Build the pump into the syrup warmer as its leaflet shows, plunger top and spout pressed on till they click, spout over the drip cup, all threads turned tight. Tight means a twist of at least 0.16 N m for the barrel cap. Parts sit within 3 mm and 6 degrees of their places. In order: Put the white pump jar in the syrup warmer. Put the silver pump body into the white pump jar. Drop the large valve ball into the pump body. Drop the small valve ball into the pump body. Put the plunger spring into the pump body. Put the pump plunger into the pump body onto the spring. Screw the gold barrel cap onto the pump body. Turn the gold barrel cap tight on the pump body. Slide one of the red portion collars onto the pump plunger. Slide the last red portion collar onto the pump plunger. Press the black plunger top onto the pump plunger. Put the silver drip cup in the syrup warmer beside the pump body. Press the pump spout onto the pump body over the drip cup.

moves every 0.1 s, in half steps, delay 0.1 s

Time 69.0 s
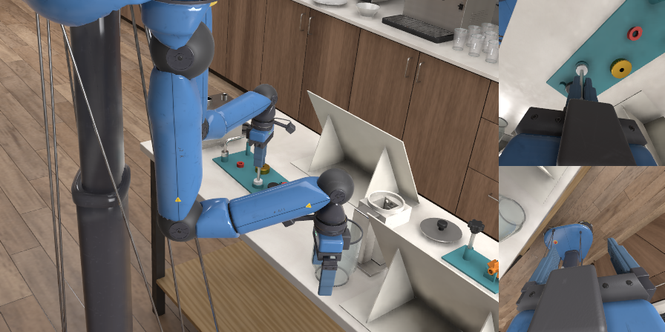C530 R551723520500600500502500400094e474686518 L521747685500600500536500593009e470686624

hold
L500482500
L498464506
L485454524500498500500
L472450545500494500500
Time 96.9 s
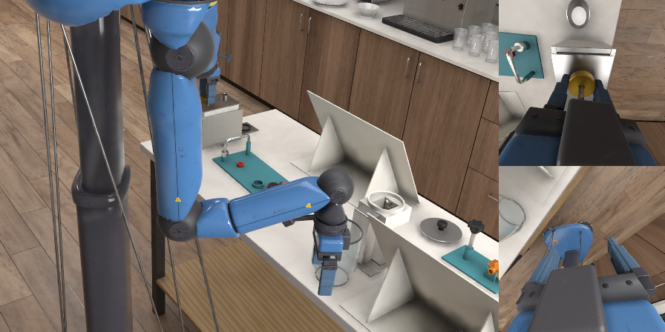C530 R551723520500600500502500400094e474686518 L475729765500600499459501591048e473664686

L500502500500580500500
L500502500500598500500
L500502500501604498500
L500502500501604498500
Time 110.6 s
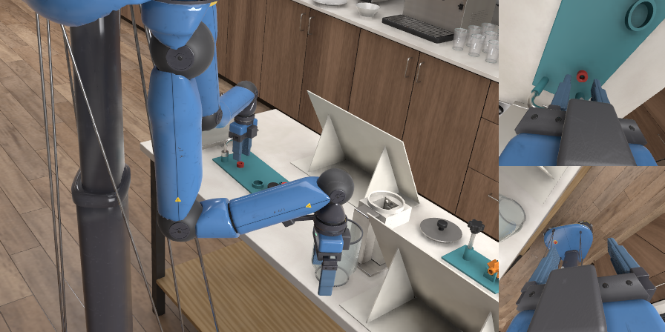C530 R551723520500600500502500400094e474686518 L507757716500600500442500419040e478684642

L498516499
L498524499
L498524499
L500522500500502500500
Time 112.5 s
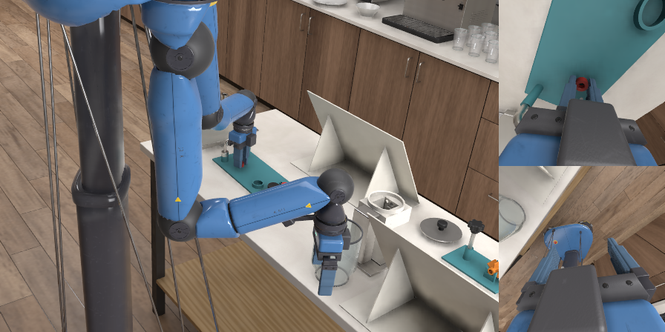C530 R551723520500600500502500400094e474686518 L507763716500600500441500419023e478684644

L496416505
L490406515
L481406527498504499500
L468420546498508499500
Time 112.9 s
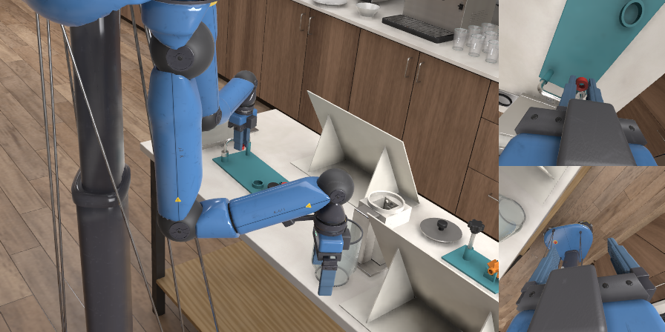C530 R551723520500600500502500400094e474686518 L506746717500600501441501419023e478684642

L459438564499510502500
L454444572499512502500
L453444574500512500500
L450444575500512500500
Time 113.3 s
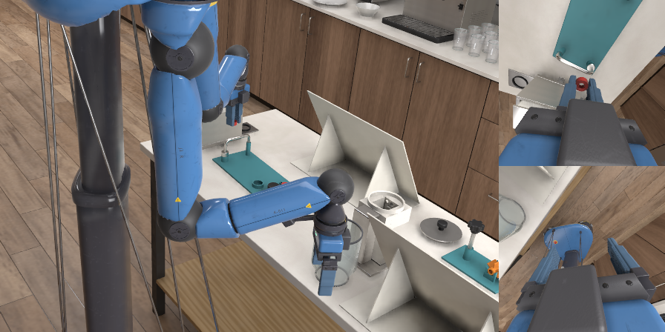C530 R551723520500600500502500400094e474686518 L496729732500600500434500425023e478680657

L450444575500512500500
L453444574500512500500
L453446574500512500500
L454448570502510501500
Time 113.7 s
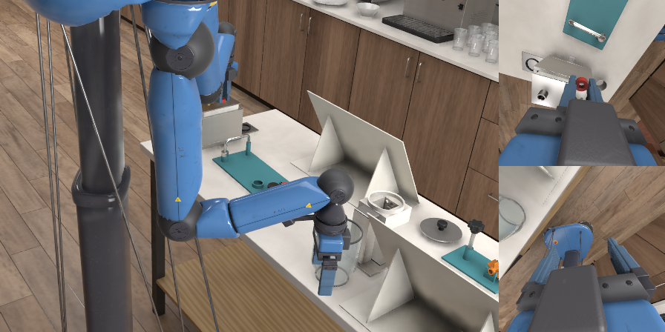C530 R551723520500600500502500400094e474686518 L487718747501600499428500430023e477675670

L456452565502510501500
L466462549500508500500
L479472533500506500500
L489486517
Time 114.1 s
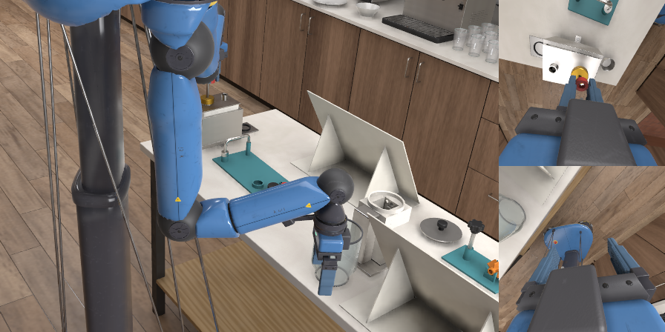C530 R551723520500600500502500400094e474686518 L478708761501600499423500436023e474666683

hold
hold
hold
hold
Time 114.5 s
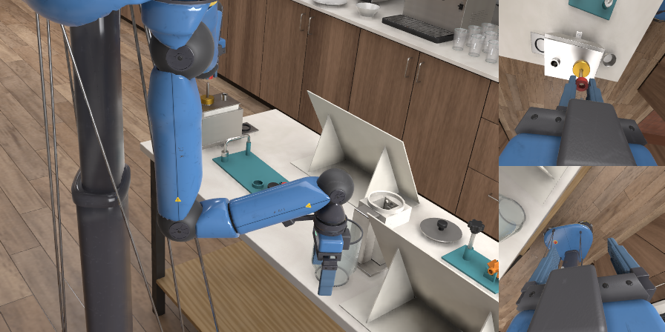C530 R551723520500600500502500400094e474686518 L476706763501600500422500437023e473664685

L495508507
L491518512
L493520508502500501500
L497518503
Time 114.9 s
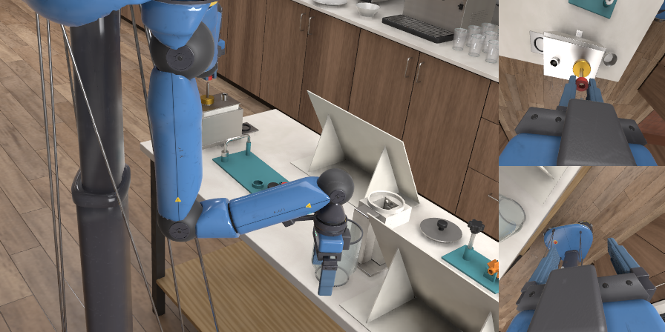C530 R551723520500600500502500400094e474686518 L475708765501600499422500437023e473663686

L500516500
L500516500
L500526500
L498538499
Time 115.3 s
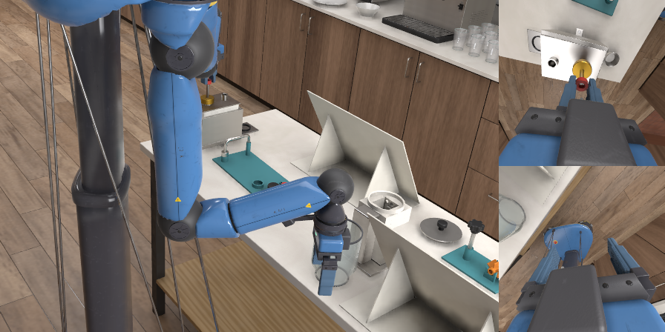C530 R551723520500600500502500400094e474686518 L475712765500600500422500437023e473664686

L497544501
L499544502
L500534500
L500522500500500500514
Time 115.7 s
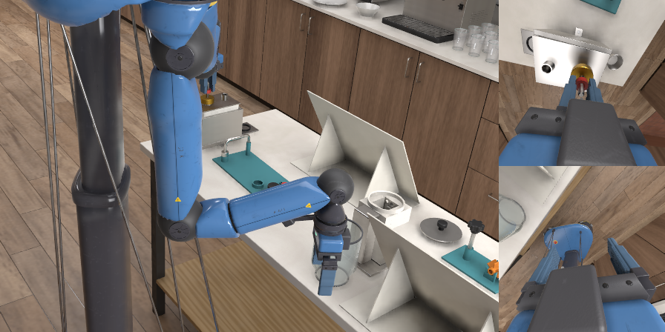C530 R551723520500600500502500400094e474686518 L475722765500600500422500437023e473664685

L500510500
hold
hold
hold
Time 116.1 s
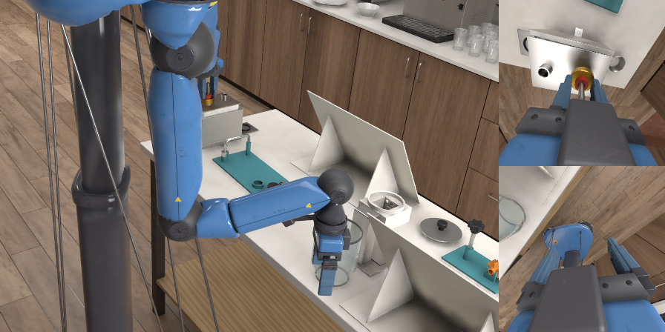C530 R551723520500600500502500400094e474686518 L475725765500600500422500437037e473664686

hold
L500480500500500500497
L501458498
L509442488
L520436475
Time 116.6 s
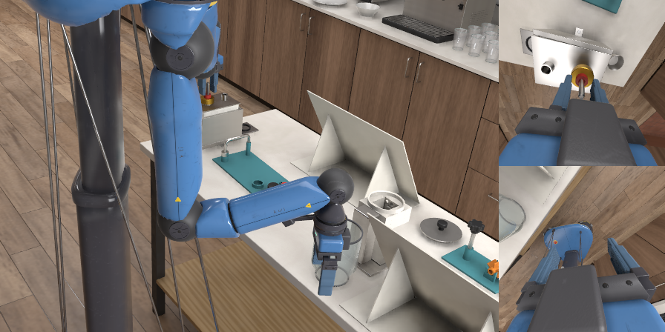C530 R551723520500600500502500400094e474686518 L475720765500600500422500437037e473664685

L538458457499506502500
L553488439497512501500
L564516428498512499500
L567532423500510500500
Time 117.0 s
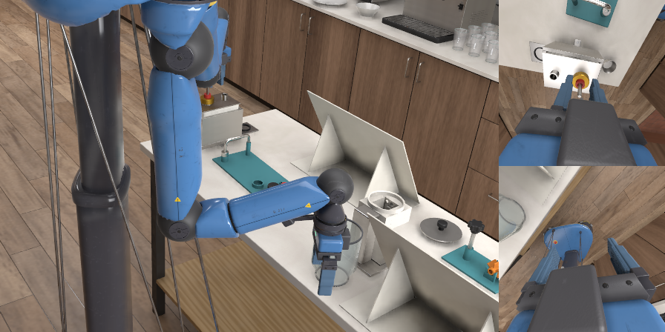C530 R551723520500600500502500400094e474686518 L484712754500600500419500442034e477672675

L566540422498512499500
L565542424498512499500
L565544424500510500500
L565546424500510500500
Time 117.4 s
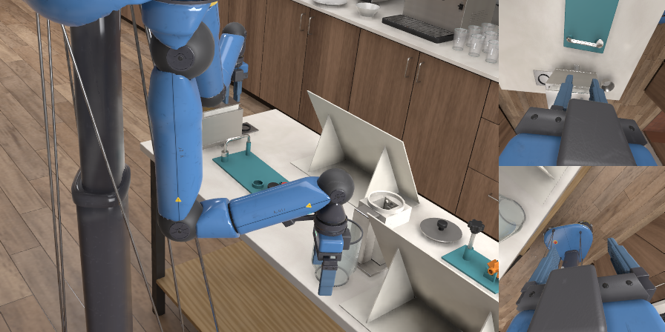C530 R551723520500600500502500400094e474686518 L498719739500600500415500448034e480678663

L564546426498512499500
L564546426498510499500
L564550428500510500500
L562550427501510498500
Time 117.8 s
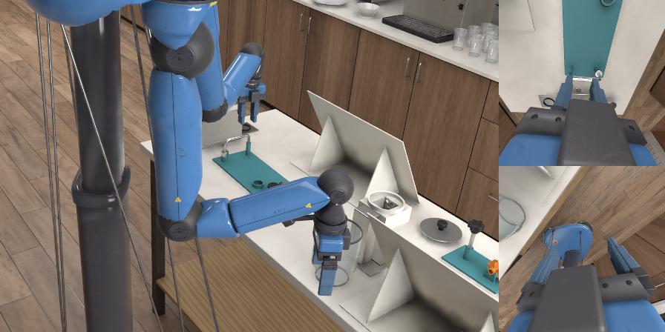C530 R551723520500600500502500400094e474686518 L512730722499600500411499455034e481683650

L561552429499510497500
L561552429498510499500
L561554429500510500500
L560556431501510498500
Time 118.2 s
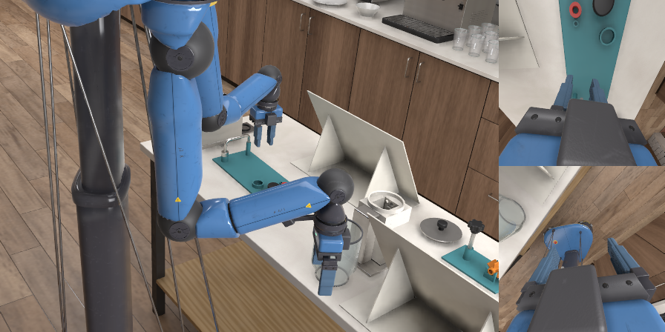C530 R551723520500600500502500400094e474686518 L526741706499600500407499462034e481685640

L559554435499510497500
L554550437498510499500
L542538452500508500500
L527526467501504498500
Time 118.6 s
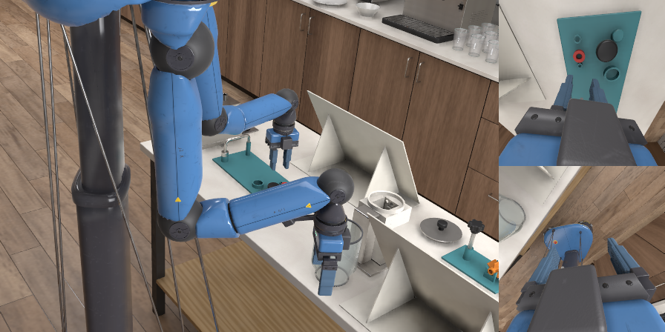C530 R551723520500600500502500400094e474686518 L539754691499600500405499469034e482685636

L514512486499502497500
L504504495
hold
hold
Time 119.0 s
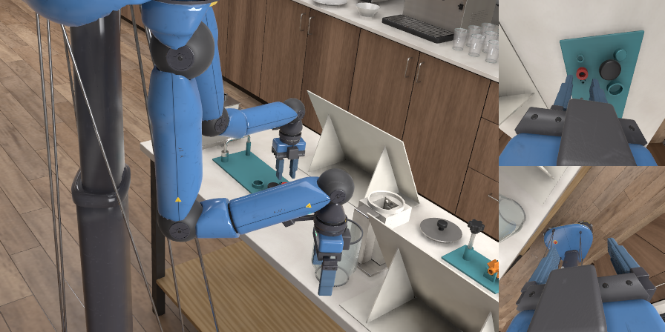C530 R551723520500600500502500400094e474686518 L543757687500600500404500472034e483685636

L499510502
L499520502
L499524502
L499522502
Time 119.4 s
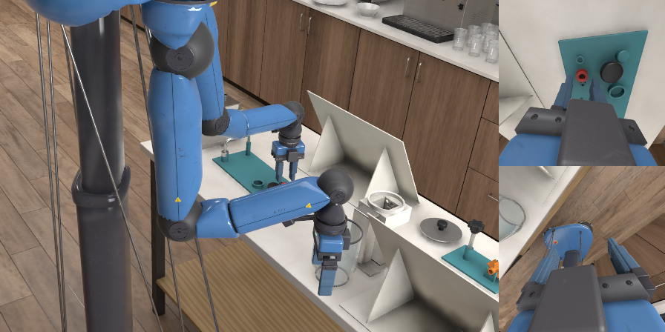C530 R551723520500600500502500400094e474686518 L543760687500600500404500472034e483685636

L499520502
L500518500
L500510500
hold
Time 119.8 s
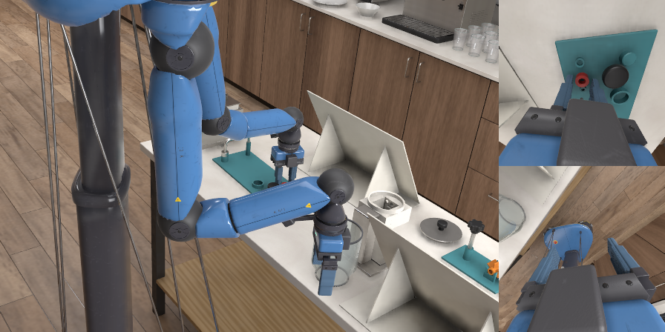C530 R551723520500600500502500400094e474686518 L543765687500600499404500472034e484685637

hold
L500500500500500500466
hold
hold
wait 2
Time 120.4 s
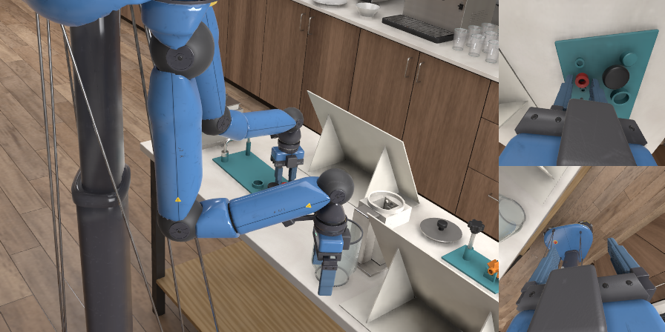C530 R551723520500600500502500400094e474686518 L543765687500600500404500472032e484685637

hold
hold
hold
L497482503
L491466512
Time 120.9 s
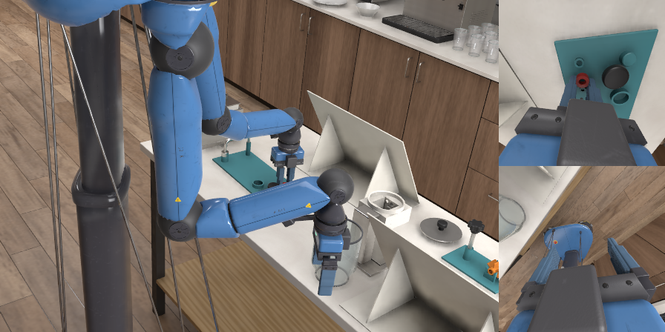C530 R551723520500600500502500400094e474686518 L542764687500600500404500472022e484685637

L474456529
L457450546
L446450559
L441452565
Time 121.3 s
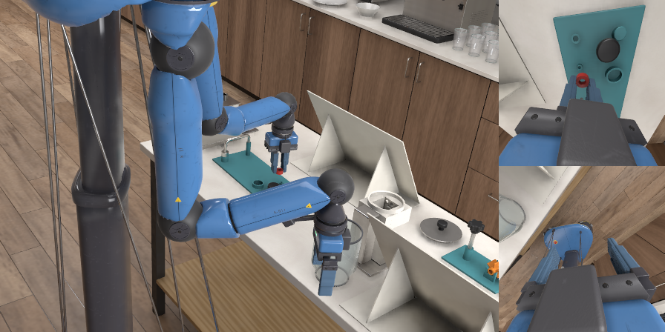C530 R551723520500600500502500400094e474686518 L536754695501600500404500472022e482685637

L440454567
L442454568
L442452568
L440452567
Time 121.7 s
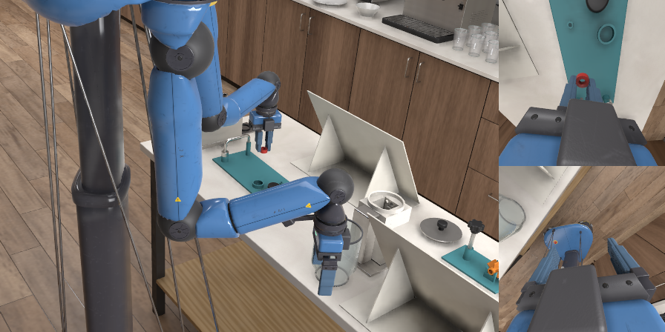C530 R551723520500600500502500400094e474686518 L523744710501600499404500472022e481684641

L440452569
L440454567
L440454567
L440452567
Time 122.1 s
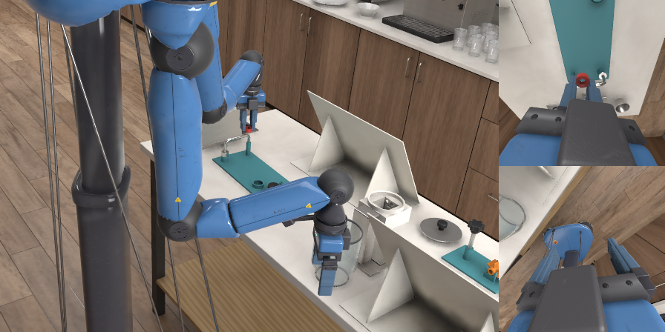C530 R551723520500600500502500400094e474686518 L509733725501600499404500472022e481682650

L440452567502500501500
L440454567
L440452567
L442452568
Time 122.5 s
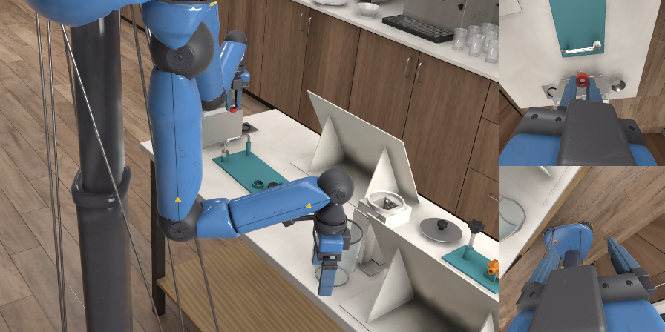C530 R551723520500600500502500400094e474686518 L496723741500600500404500472022e480678662

L440454567
L440454567
L444454564
L448458558
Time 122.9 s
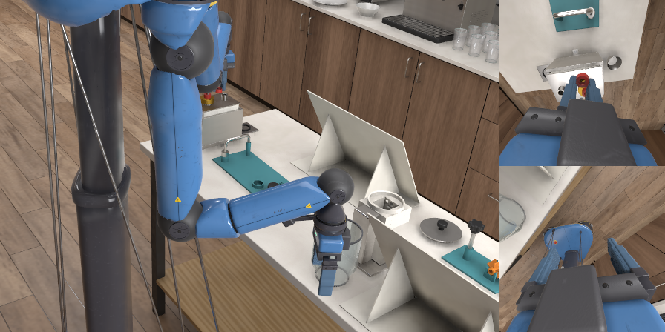C530 R551723520500600500502500400094e474686518 L483712756500600500404500472022e476671676

L460468543
L474478529
L488488515
hold
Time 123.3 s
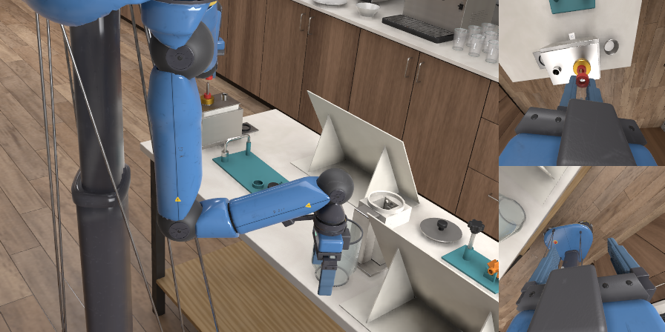C530 R551723520500600500502500400094e474686518 L475706765500600500404500472022e473664686

L500498500
hold
L499502502
L499510508
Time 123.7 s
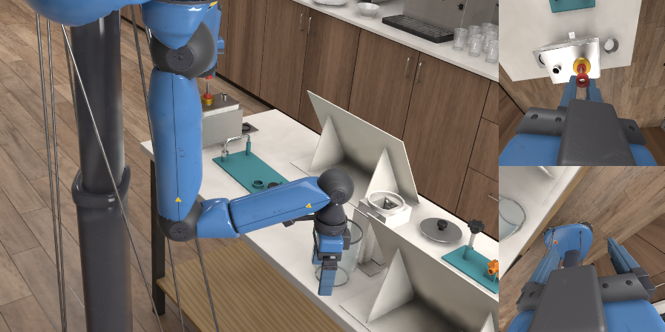C530 R551723520500600500502500400094e474686518 L475706765500600500404500472022e473663686

L497516514
L498518512
L500516506
L499514502
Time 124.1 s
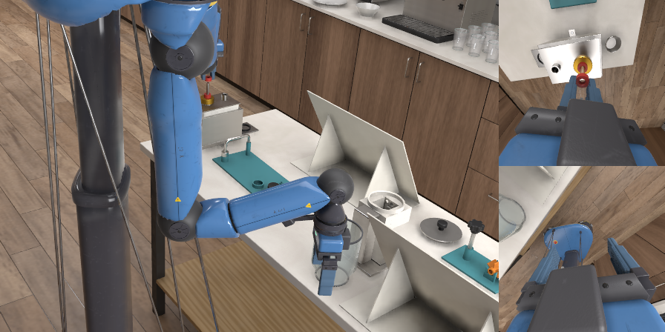C530 R551723520500600500502500400094e474686518 L475710767500600500404500472022e473662688

L500514500
L498520499
L498526499
L499532502
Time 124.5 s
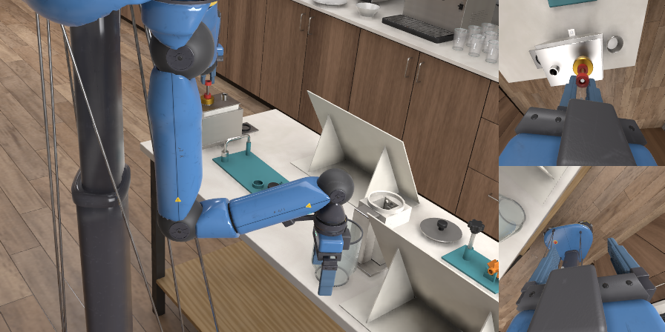C530 R551723520500600500502500400094e474686518 L474714767500600500404500472022e473662688

L499538502
L500532500
L500520500500500500515
L500510500
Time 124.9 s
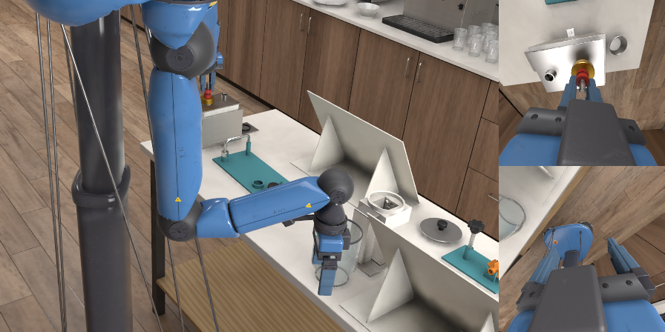C530 R551723520500600500502500400094e474686518 L474721767500600500404500472022e473662688

hold
hold
hold
hold
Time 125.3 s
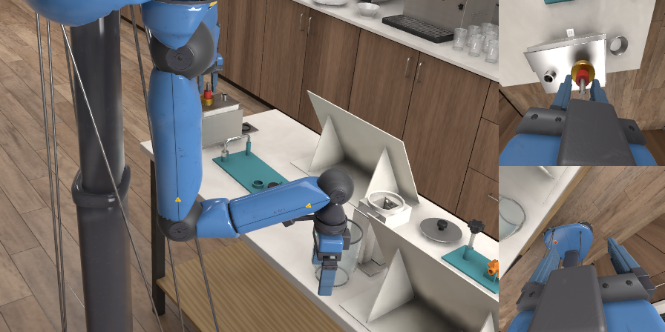C530 R551723520500600500502500400094e474686518 L474722768500600500404500472037e473662688

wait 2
L501482498500500500519
L503470493
L516478474
L531496452
